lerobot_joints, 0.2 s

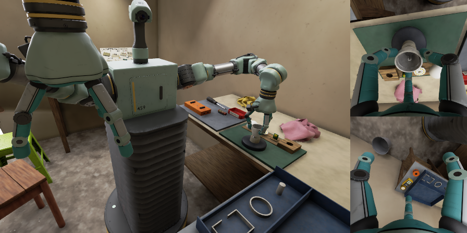R joints 129 45 -95 91 -119 146 82, 442 -276 334, 0 0 -100, 0 100 0, 142, tips 0 -82 147, 71 41 147, -71 41 147. L joints 126 76 -120 120 -116 109 -152, 377 402 102, 1 0 -100, -93 -37 -1, 50, tips 0 33 146, 28 -16 146, -29 -17 146. Torso joints 255. Base. Camera 715 -288 489, -74 50 -46, 55 83 3
{"right_j1.pos": 129.4, "right_j2.pos": 45.1, "right_j3.pos": -95.1, "right_j4.pos": 91.0, "right_j5.pos": -119.1, "right_j6.pos": 145.8, "right_j7.pos": 82.0, "right_grip.pos": 100, "right_thumb_x.pos": 0.0, "right_thumb_y.pos": -81.8, "right_thumb_z.pos": 146.7, "right_index_x.pos": 70.7, "right_index_y.pos": 40.8, "right_index_z.pos": 146.7, "right_middle_x.pos": -70.7, "right_middle_y.pos": 40.8, "right_middle_z.pos": 146.7, "left_j1.pos": 125.9, "left_j2.pos": 75.6, "left_j3.pos": -120.4, "left_j4.pos": 119.7, "left_j5.pos": -116.1, "left_j6.pos": 108.6, "left_j7.pos": -151.5, "left_grip.pos": 35, "left_thumb_x.pos": 0.0, "left_thumb_y.pos": 33.2, "left_thumb_z.pos": 146.5, "left_index_x.pos": 28.4, "left_index_y.pos": -16.4, "left_index_z.pos": 146.3, "left_middle_x.pos": -28.6, "left_middle_y.pos": -16.8, "left_middle_z.pos": 146.4, "t1.pos": 255.0, "forward.pos": 0.0, "left.pos": 0.0, "turn_left.pos": 0.0}

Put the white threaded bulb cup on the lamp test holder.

{"right_j1.pos": 129.4, "right_j2.pos": 45.1, "right_j3.pos": -95.1, "right_j4.pos": 91.0, "right_j5.pos": -119.1, "right_j6.pos": 145.8, "right_j7.pos": 82.0, "right_grip.pos": 100, "right_thumb_x.pos": 0.0, "right_thumb_y.pos": -81.8, "right_thumb_z.pos": 146.7, "right_index_x.pos": 70.7, "right_index_y.pos": 40.8, "right_index_z.pos": 146.7, "right_middle_x.pos": -70.7, "right_middle_y.pos": 40.8, "right_middle_z.pos": 146.7, "left_j1.pos": 126.0, "left_j2.pos": 75.7, "left_j3.pos": -120.7, "left_j4.pos": 119.6, "left_j5.pos": -116.0, "left_j6.pos": 108.4, "left_j7.pos": -155.9, "left_grip.pos": 37, "left_thumb_x.pos": 0.0, "left_thumb_y.pos": 35.2, "left_thumb_z.pos": 146.5, "left_index_x.pos": 30.4, "left_index_y.pos": -17.4, "left_index_z.pos": 146.3, "left_middle_x.pos": -30.6, "left_middle_y.pos": -17.8, "left_middle_z.pos": 146.4, "t1.pos": 254.9, "forward.pos": 0.1, "left.pos": 0.0, "turn_left.pos": 0.0}
